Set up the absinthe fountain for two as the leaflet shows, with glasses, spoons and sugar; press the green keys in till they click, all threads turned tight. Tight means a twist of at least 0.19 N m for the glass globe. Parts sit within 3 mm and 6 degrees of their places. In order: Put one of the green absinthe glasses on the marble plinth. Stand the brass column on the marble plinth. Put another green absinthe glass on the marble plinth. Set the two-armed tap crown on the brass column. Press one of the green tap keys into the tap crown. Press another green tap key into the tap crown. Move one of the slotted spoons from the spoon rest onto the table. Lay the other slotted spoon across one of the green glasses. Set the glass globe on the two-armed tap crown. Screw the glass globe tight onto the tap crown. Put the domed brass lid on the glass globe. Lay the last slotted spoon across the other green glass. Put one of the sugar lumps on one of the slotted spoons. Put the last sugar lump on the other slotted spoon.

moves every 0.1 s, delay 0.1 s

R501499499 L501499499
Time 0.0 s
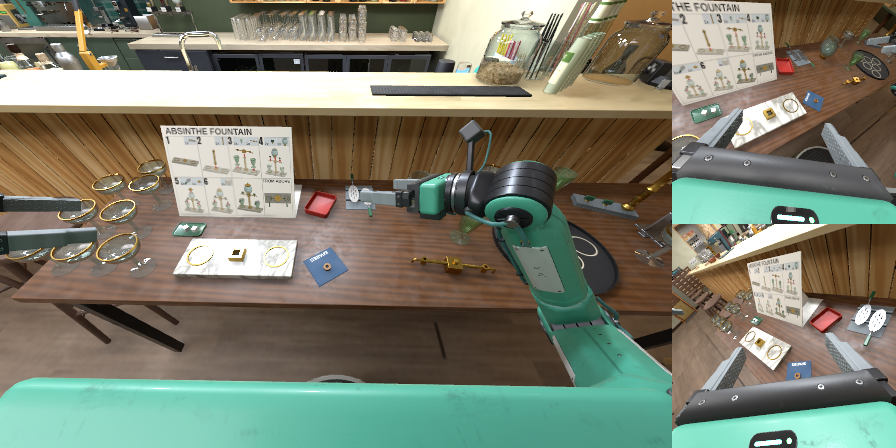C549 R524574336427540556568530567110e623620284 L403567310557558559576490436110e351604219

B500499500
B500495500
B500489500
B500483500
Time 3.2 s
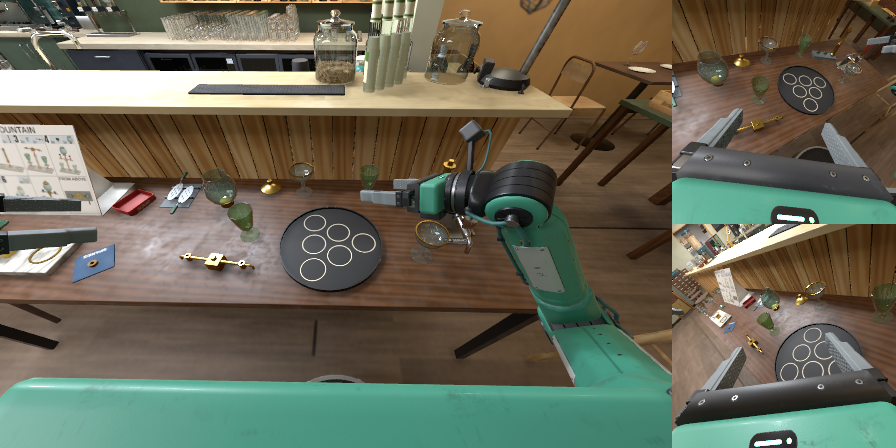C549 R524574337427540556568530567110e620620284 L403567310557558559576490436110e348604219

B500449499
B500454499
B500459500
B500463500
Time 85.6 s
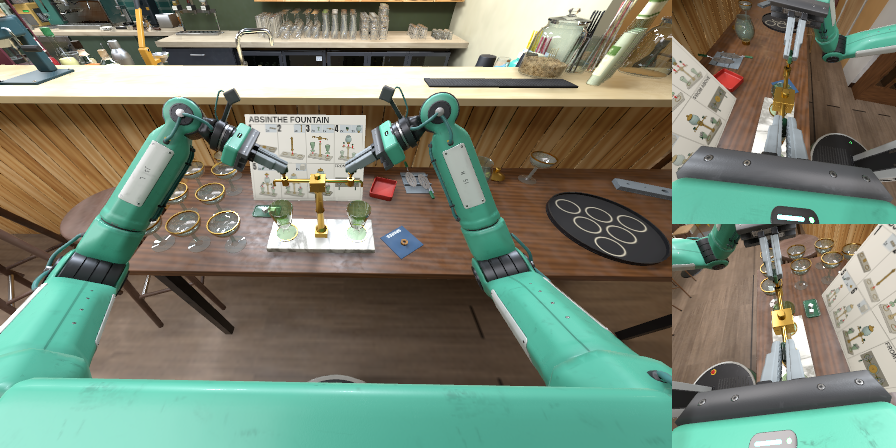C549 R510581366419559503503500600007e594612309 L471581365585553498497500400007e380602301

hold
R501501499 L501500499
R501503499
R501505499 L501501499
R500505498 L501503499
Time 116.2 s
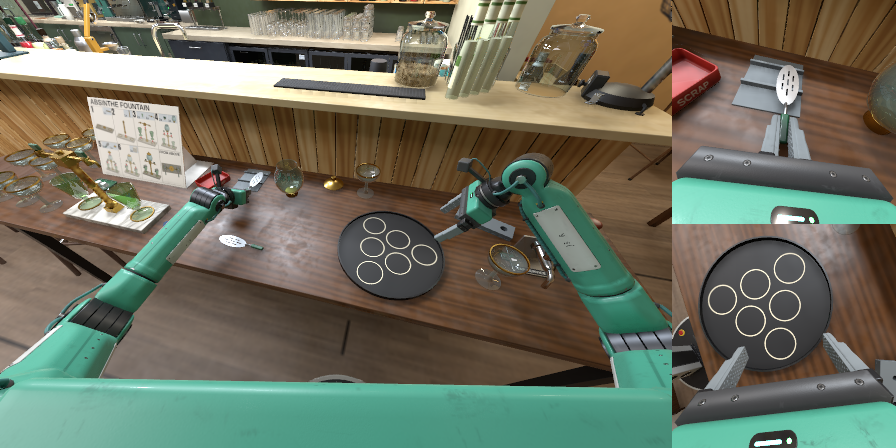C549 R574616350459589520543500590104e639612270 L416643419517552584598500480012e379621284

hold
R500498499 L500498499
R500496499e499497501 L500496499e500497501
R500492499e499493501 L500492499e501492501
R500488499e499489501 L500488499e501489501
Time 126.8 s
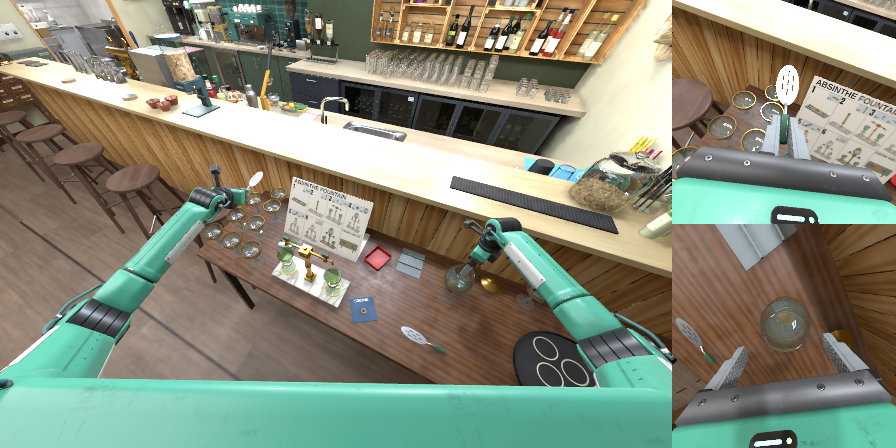C549 R631689360499600500576501565104e634620267 L416642418517551584598500481012e378621283

hold
hold
hold
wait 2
R499499499
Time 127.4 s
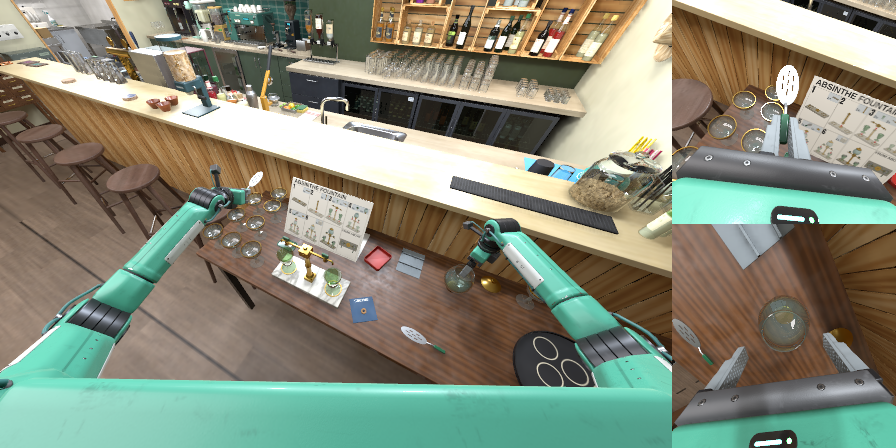C549 R632689360500600500576500565104e633621267 L416642419517551584598500480012e378621283

hold
R499499499
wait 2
R500505499
R500511499
R499516499
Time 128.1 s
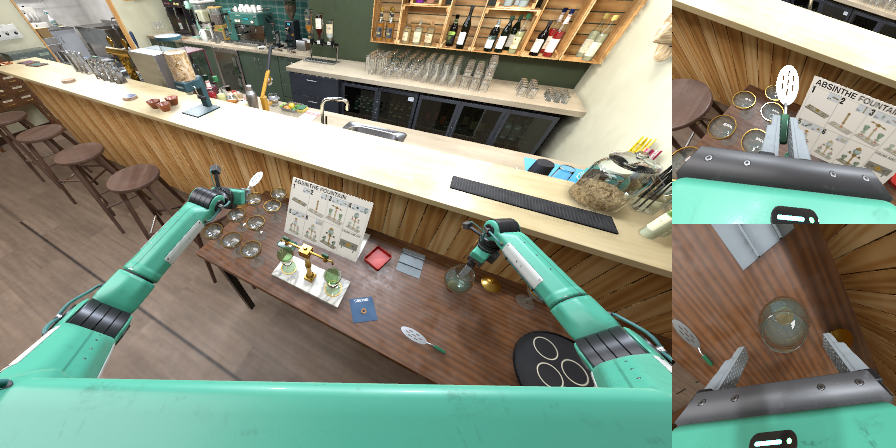C549 R631690360500600500576500565104e633621268 L416642419517551584598500480012e378621283

R499517499500500499500
R500518499
R500517499
R500514499500500500500
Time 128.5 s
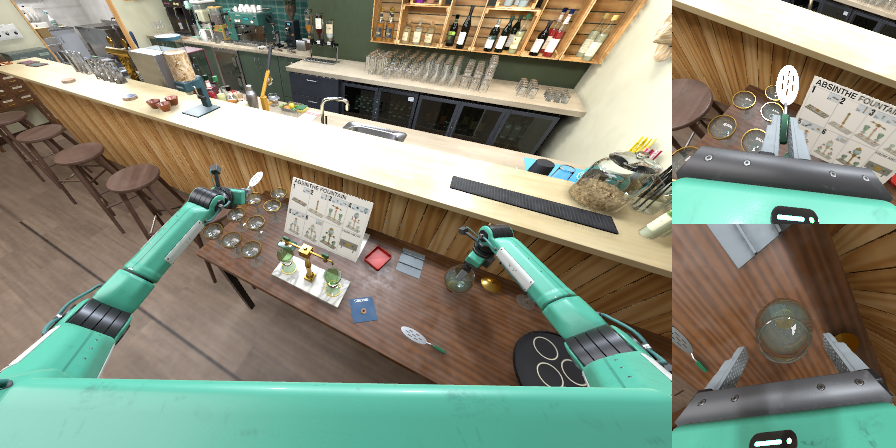C549 R631698360500600500576500564104e630623269 L416642419517551584598500480012e378621283

R500510498
hold
hold
R500499499500500500460
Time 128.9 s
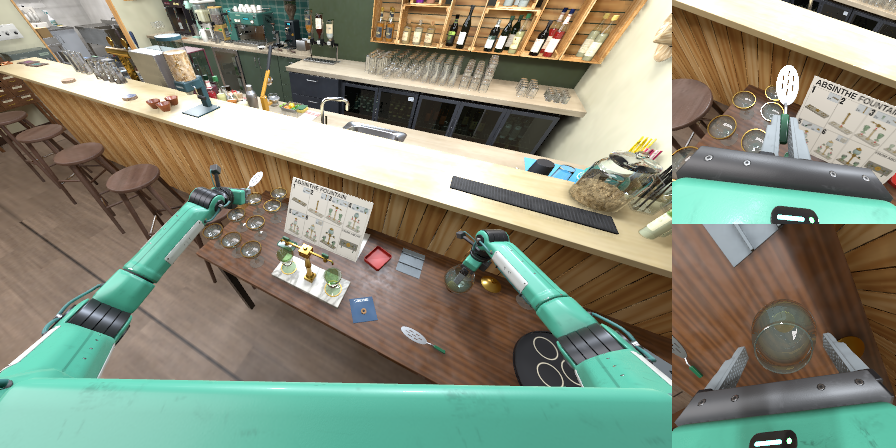C549 R631703360500600500576500564104e629624270 L416642418517551584598500480012e378621283

R500499499500500500460
R499499499500500500460
R499499499500500500460
R499499499500500500490
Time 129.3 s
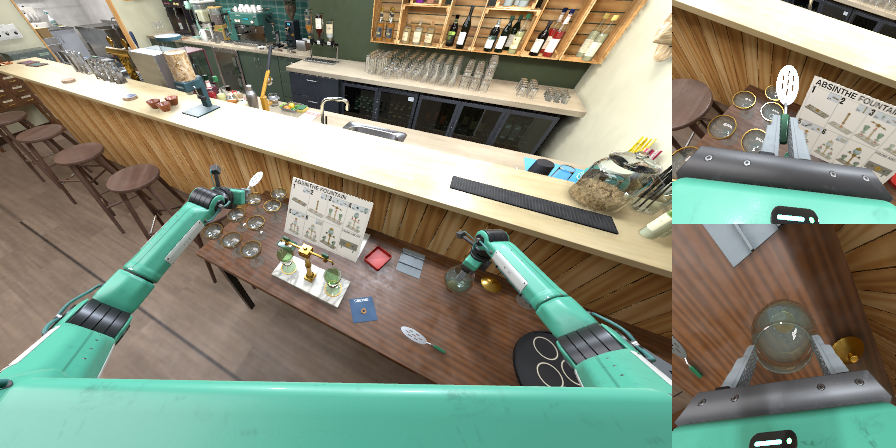C549 R632703360500600500576500564074e629624270 L416642419517551584598500480012e378621283

R499499499500500500490
R500499499500500500490
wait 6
R500499498
hold
hold
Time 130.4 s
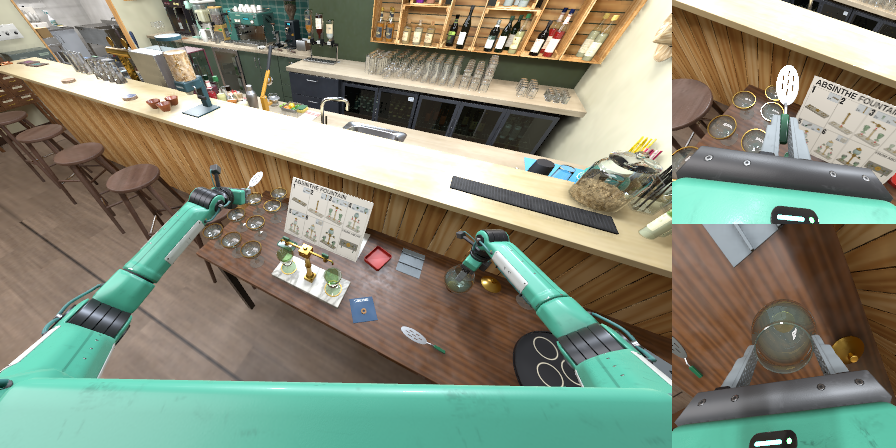C549 R632703360501600500576500564074e629624270 L416642419517551584598500480012e378621283

R498491499500499500500
R495483499500498500500
R485476501500495500500
R474472502500490500500e498499504
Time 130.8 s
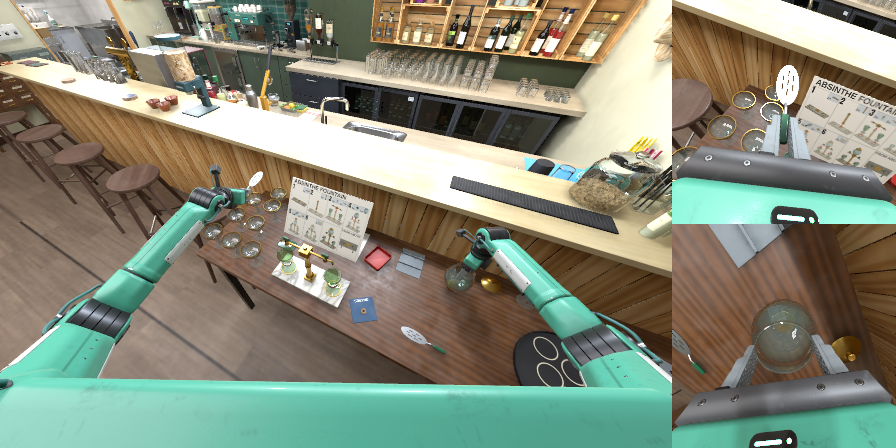C549 R630699360501600500575500566074e630623269 L416642418517551584598500480012e378621283

R462471505500486500500
R455474505500484501500
R453476506500483501500
R454476506501483500500
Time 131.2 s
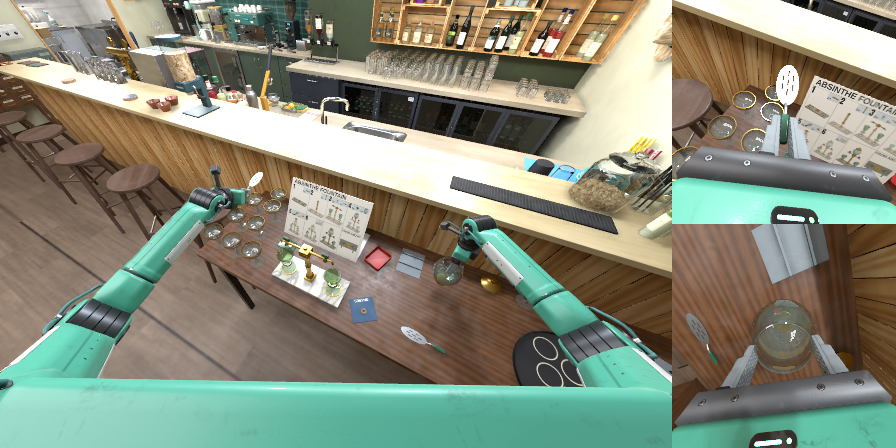C549 R613688363500600499559500581074e629623271 L416642418517551584598500480012e378621283

R452477505501482500500
R452476505500482501500e484502519
R452476505500483501500
R451476506501483500500
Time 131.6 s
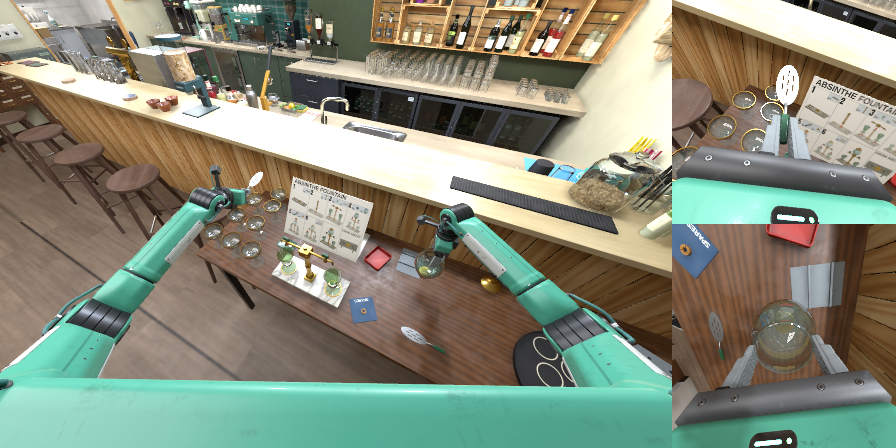C549 R592678366500600500535500594074e625623277 L416642418517551584598500481012e378621283

R452477506500482500500
R451477505500481500500
R451477505500482501500e476498524
R452477505500483501500e473498524
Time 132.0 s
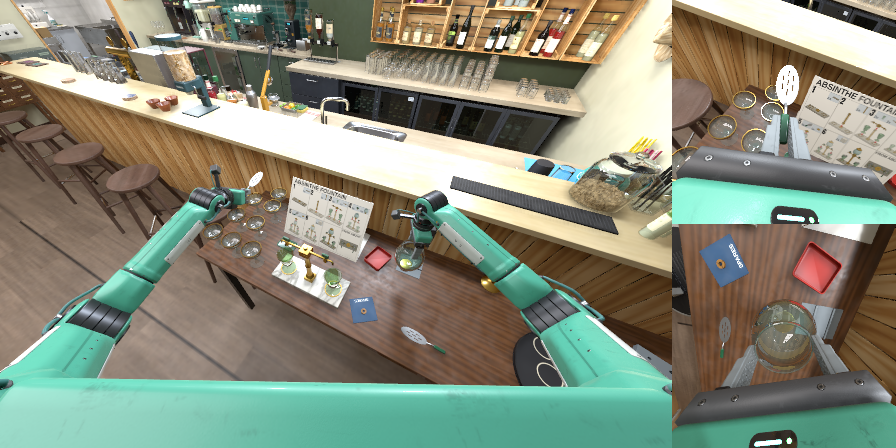C549 R571669369501600500508500600074e618622286 L416642418517551584598500481012e378621283

R452477505501482500500e473495525
R451477506501482500500e471493526
R452478506500482501500e470492526
R453478505500482501500e469491525
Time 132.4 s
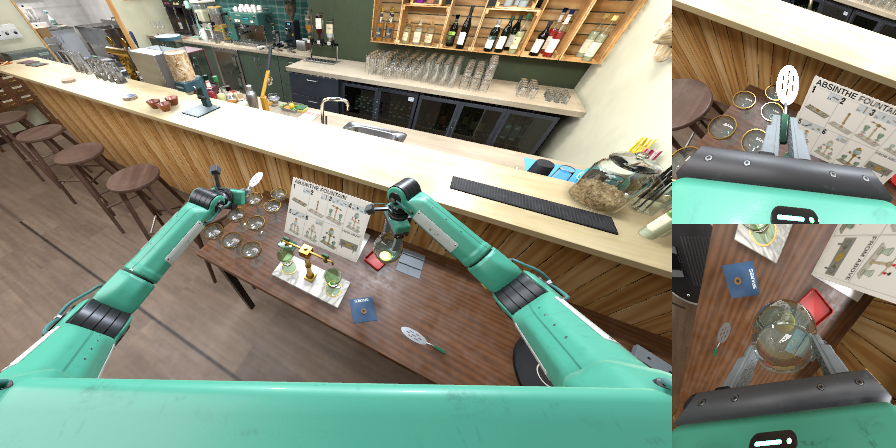C549 R549660372500600500481500598074e606620297 L416643418517551584598500481012e378621283

R451477505501482501500e471483528
R451477505501482500500e473476529
R454477505500483500500
R454477504500483501500
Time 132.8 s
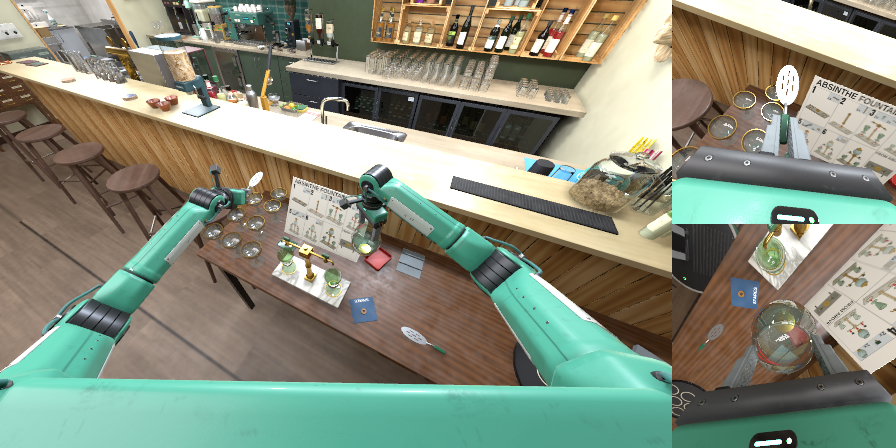C549 R528651375500600501455500589074e595614308 L416643418517551584598500481012e379621282

R454478504500483501500
R453478505501482500500
R452477505501482500500e456481517
R452477505500482500500
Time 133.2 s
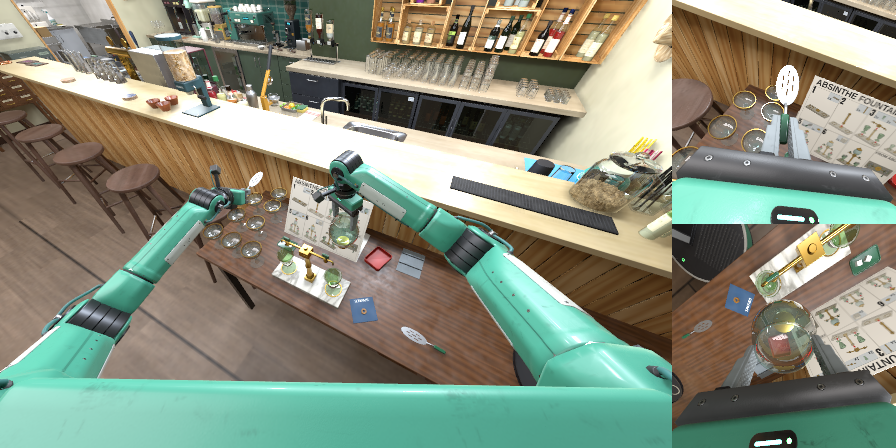C549 R507642378500600501433500574074e580605317 L416643418517551584598500481012e379621282

R453477505500482501500
R455477505501483501500
R462480504501486500500
R471484502500488500500
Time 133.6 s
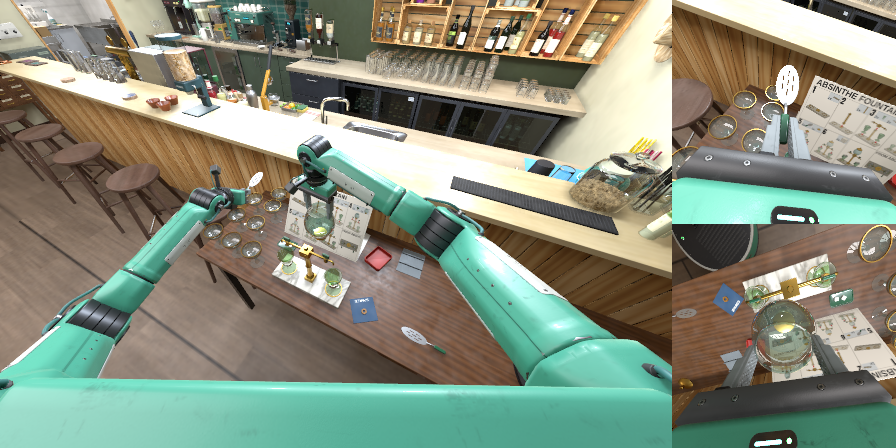C549 R487633380500600500416500554074e561596323 L416643418517551584598500481012e379621282

R485490500
R497495499
hold
hold
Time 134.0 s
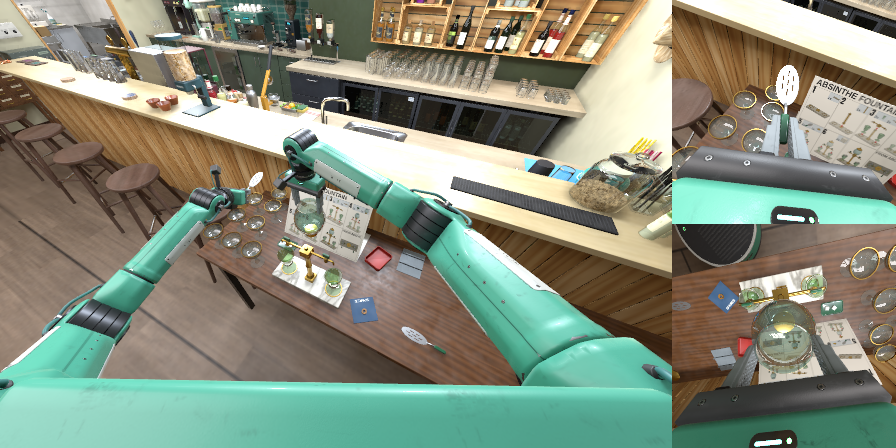C549 R481630381500600500412500547074e554591324 L416643418517551584598500480012e379621282

hold
hold
hold
R501498497
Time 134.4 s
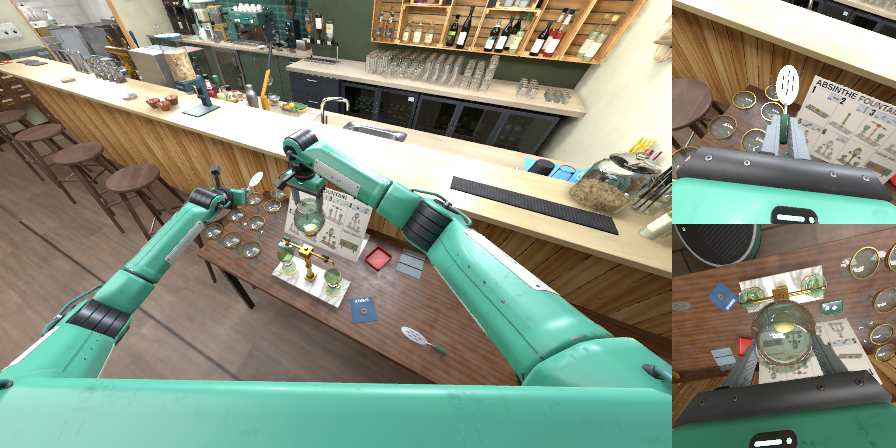C549 R480630381500600500412500547074e553591324 L416643418517551584598500480012e379621282

hold
R502498498
hold
hold
R498501493e495506497
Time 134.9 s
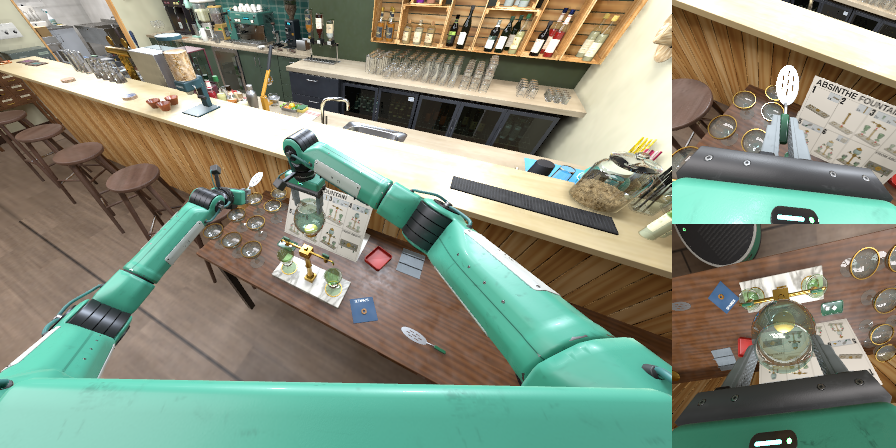C549 R480630381500600500412500547074e553591324 L416643418517551584598500480012e379621282

R495505486500499500500e495510496
R493509482e496510496
R492510482
R493511485
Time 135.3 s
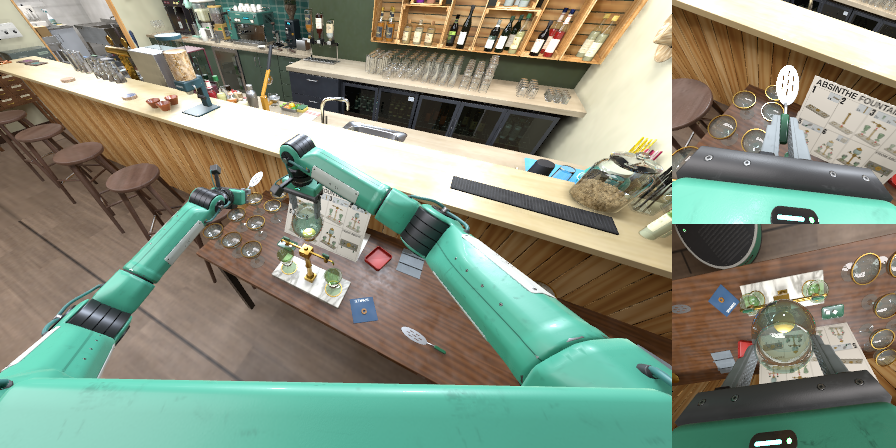C549 R478633377500600500411500546074e553595323 L416642418517551584598500480012e379621282

R495511488
R498510491
R499507494
hold
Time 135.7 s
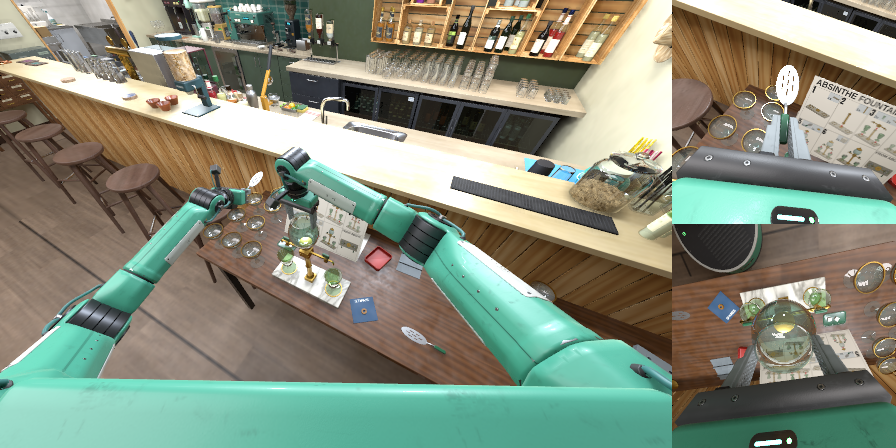C549 R475639372500600500411500546074e553598321 L416642418517551584598500480012e379621282

hold
R501498498
hold
hold
R501500498
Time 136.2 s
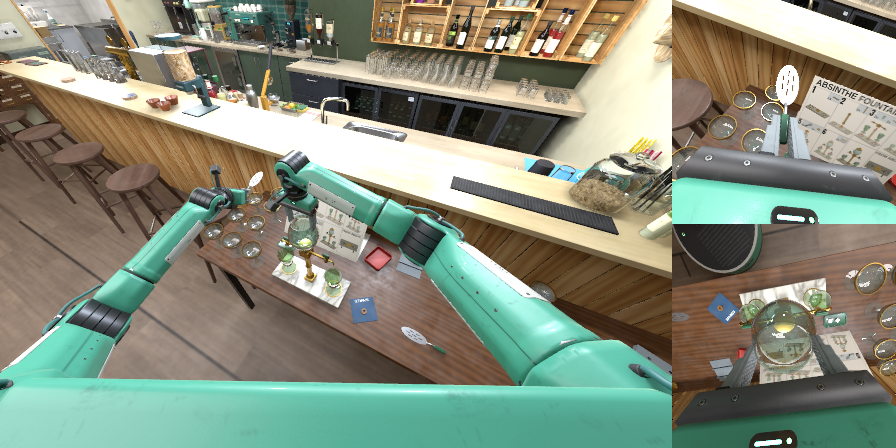C549 R475640372500600500411500546074e552599321 L416642418517551584598500480012e379621282

R501502498501500500500
R501504498
R501503498
R501502499
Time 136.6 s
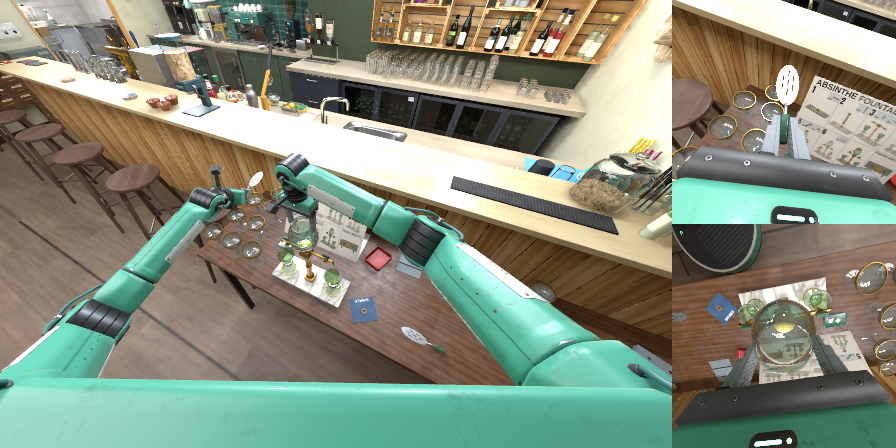C549 R475642371500600501411500546074e553600320 L416642418517551584598500480012e379621282

R501498499
hold
hold
hold
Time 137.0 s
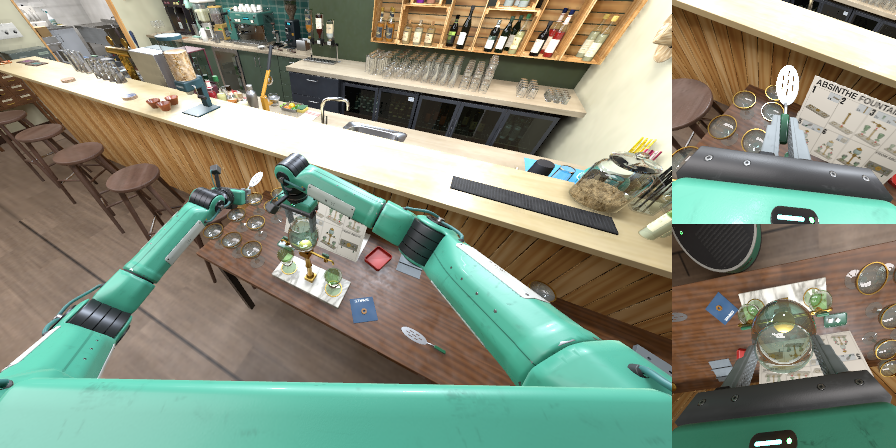C549 R475642372500600501411500546074e552600320 L416643418517551584598500480012e379621283

hold
hold
R502498498500522500500
R501498498500544500500
R501498499500551500500
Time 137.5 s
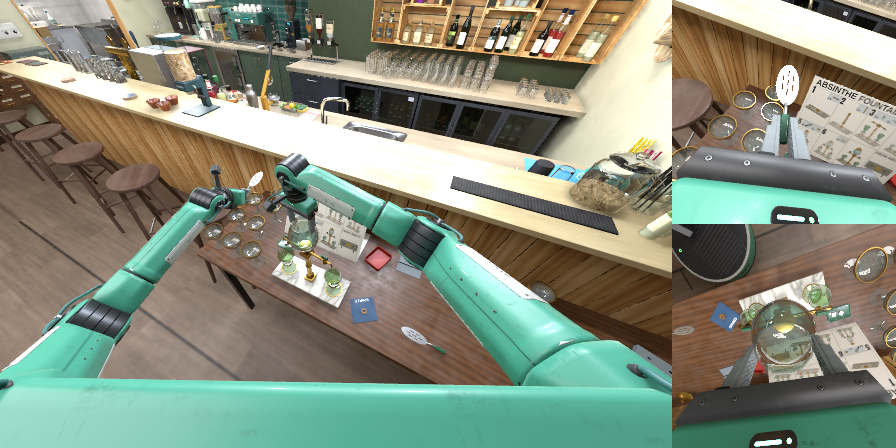C549 R475642371500600501424500566074e552600320 L416642418517551584598500480012e379621283

R501498499500552501500e495503498
R501498499500553501500
R502498498501552501500e498501500
R502498498501552500500
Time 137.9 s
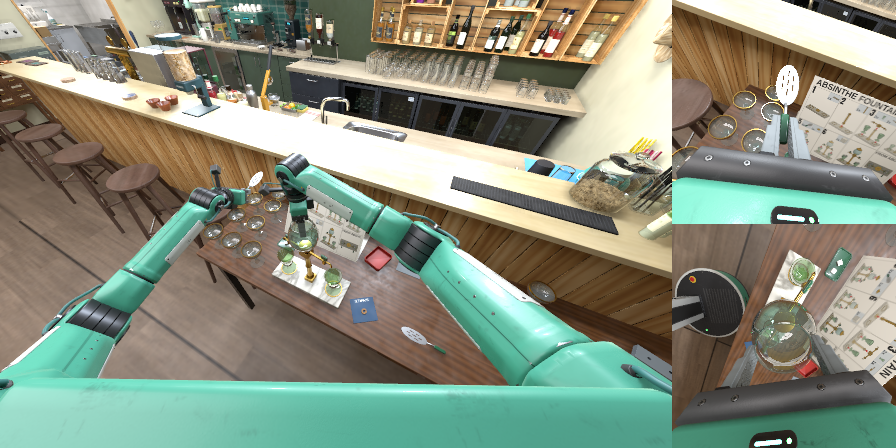C549 R475642371500600500494500600074e550603319 L416643418517551584598500480012e379621282

R502498499501552500500e499496502
R501498499501551500500
R501498500501552500500e498498500
R501498499501553500500e497498501
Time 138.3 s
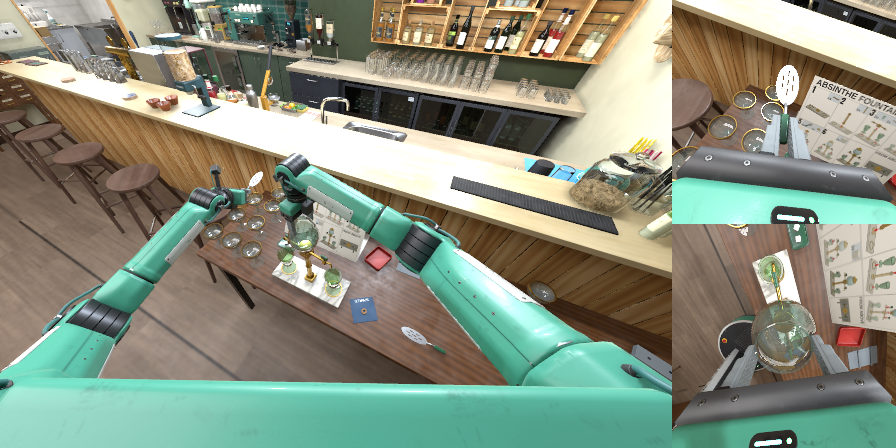C549 R475642371500600500566500575074e551603319 L416643418517551584598500480012e379621282

R502498499501552500500e499497501
R502498499501552500500e498498501
R501498499501552500500e498497501
R501498498501552500500e497498501
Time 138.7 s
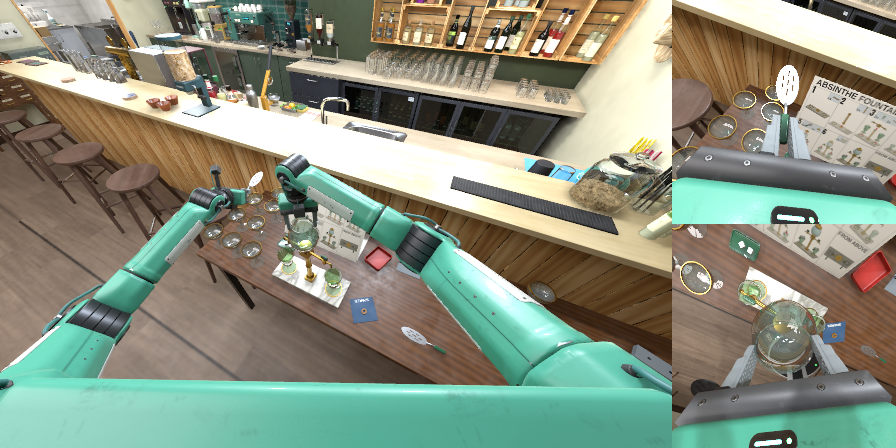C549 R475642372500600501600500505074e551603319 L416643418517551584598500480012e379621282

R501498498500552500500
R501498498500552500500e497498500
R501498498500552501500e498497501
R502498499500552501500e499496502
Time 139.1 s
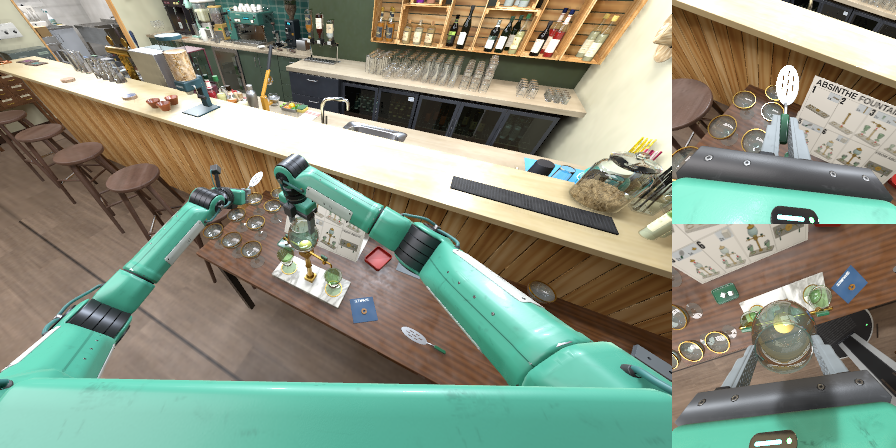C549 R475642371500600501574500433074e551603318 L416642418517551584598500480012e379621282

R501498499500552501500
R501498499500552501500
R501498498501548501500
R501498498501531501500
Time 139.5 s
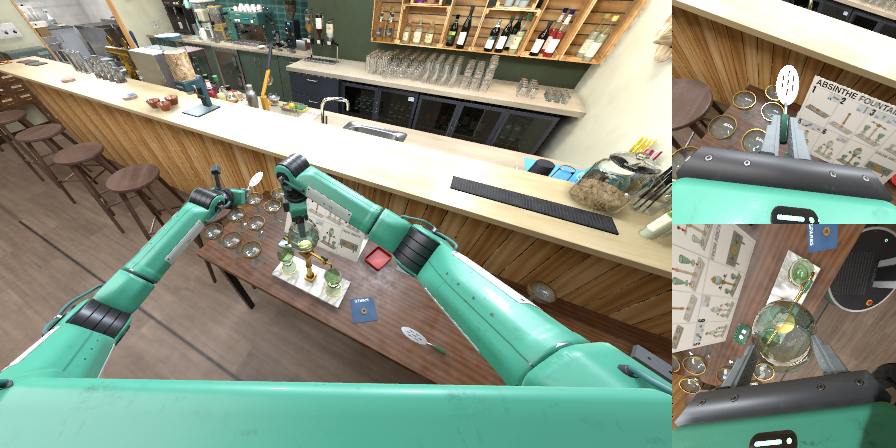C549 R475642371500600500505500400074e550604318 L416643418517551584598500480012e379621282

hold
hold
R501498499501500500500
hold
R501499499500500500519
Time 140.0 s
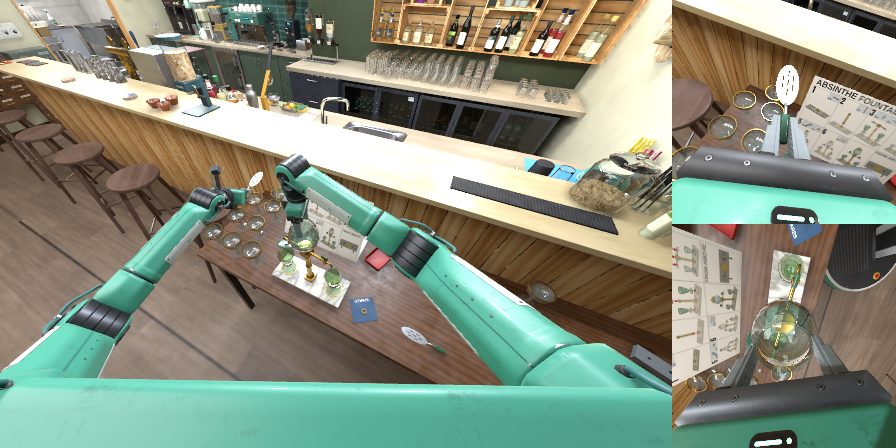C549 R475642371500600500487500401074e549606317 L416643418517551584598500480012e379621283

hold
hold
hold
R501499499501497500500
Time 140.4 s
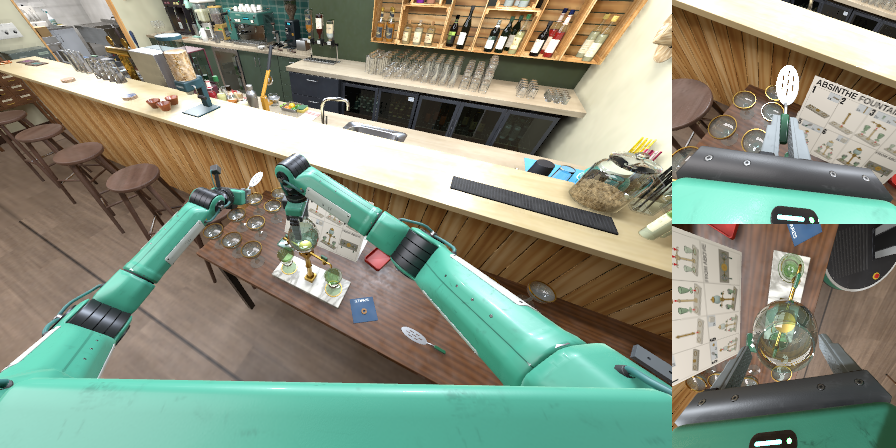C549 R475642372500600500487500401093e549606317 L416643418517551584598500480012e379621283

R501499499501479500500
R501499499500459500500
R501499499500450500500
R501499499500450500500
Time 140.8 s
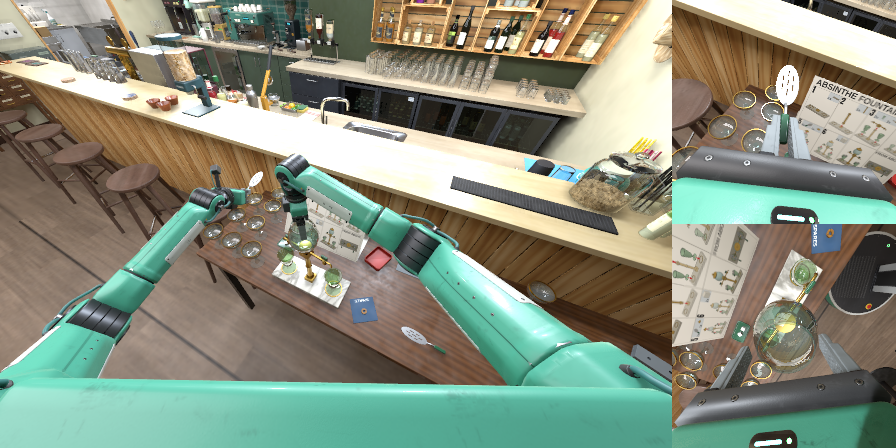C549 R475643372500600501528501404093e550604318 L416643418517551584598500480012e379621283

R501499499500449500500
R502499499500448500500
R502498499500449500500e502491504
R501498498500449500500
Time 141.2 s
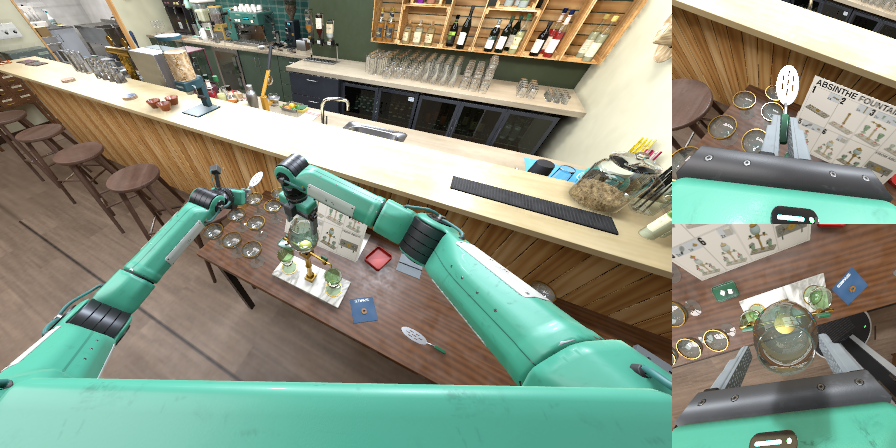C549 R475643372500600501587500451093e553598321 L416642418517551584598500480012e379621283

R501499498500448501500
R501499499500449501500
R502499499500450500500
R501498499500449500500
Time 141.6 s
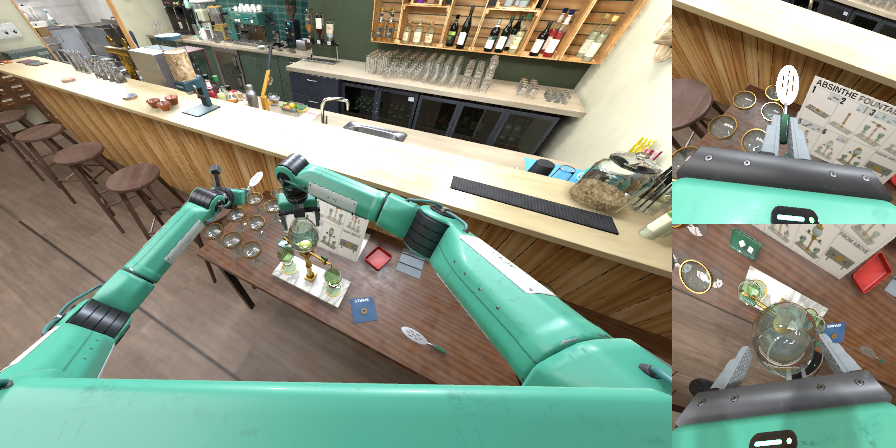C549 R475642372500600501596500526093e554594323 L416642418517551584598500480012e379621283

R501499498500449500500
R501499498500448500500e498493502
R502499498500449500500
R502499499500449501500
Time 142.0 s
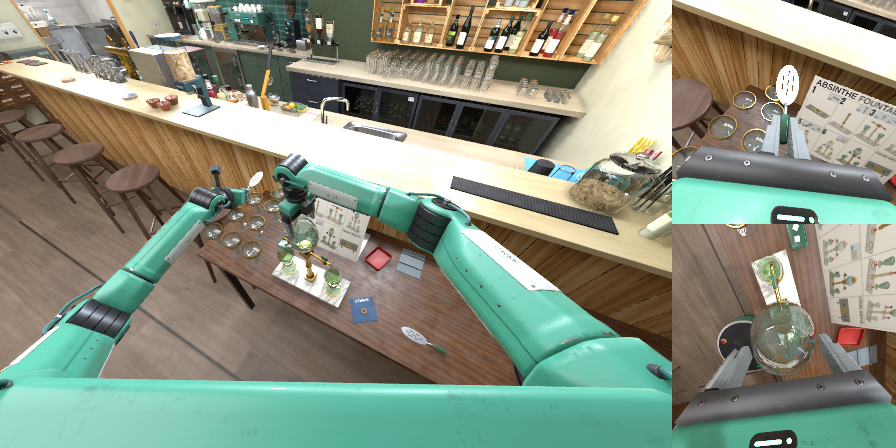C549 R475643372500600500551499586093e555590324 L416642418517551584598500480012e379621283

R501498499500448501500
R501499498500449500500
R501499499500449500500
R501499499500448500500
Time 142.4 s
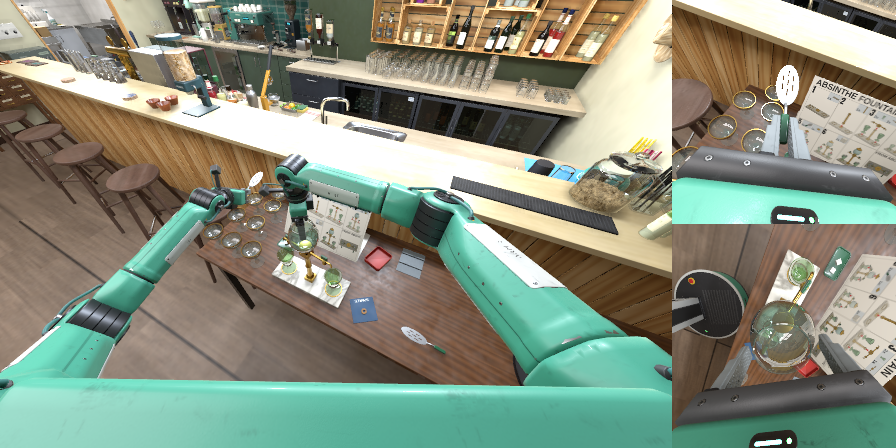C549 R475643372500600501475499597093e556587326 L416643418517551584598500480012e379621283

R502498498500449500500e498497501
R502498499500449500500
R502499499500448500500
R501499499500449500500
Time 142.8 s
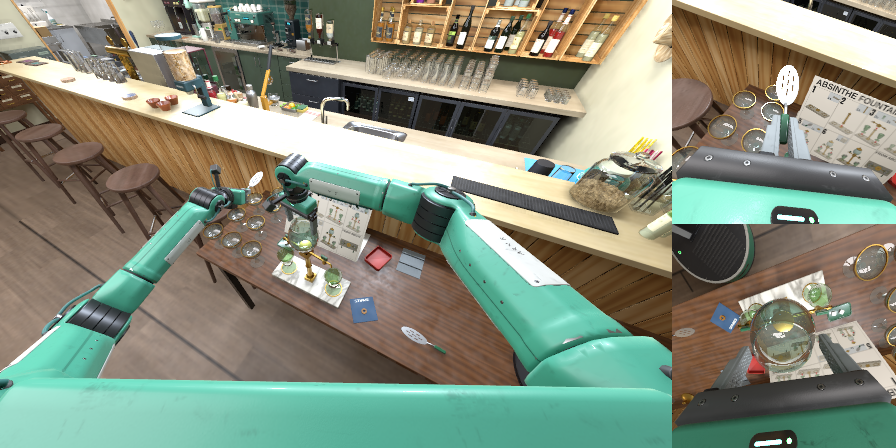C549 R475642372500600501414500551093e557584326 L416642418517551584598500480012e379621283

R501499498500450500500
R501499498500450500500
R502499499500449500500
R502498499500452500500
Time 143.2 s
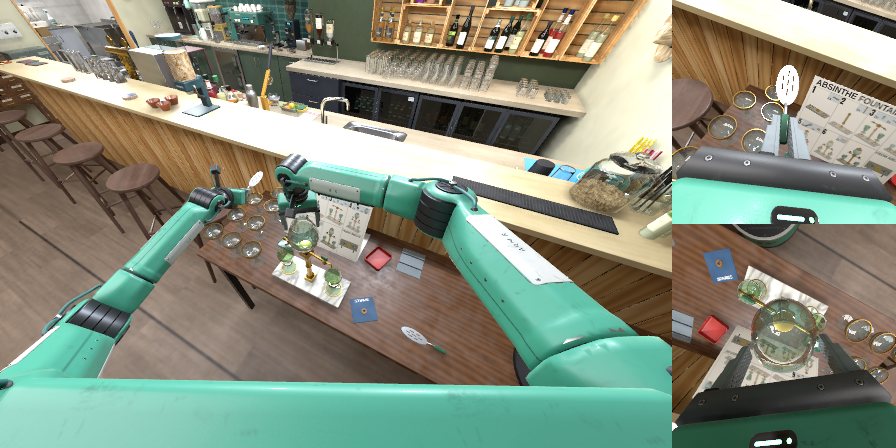C549 R475642372500600501403500477093e557581327 L416642418517551584598500480012e379621283

R501499498500471500500
R501499498500490500500
hold
hold
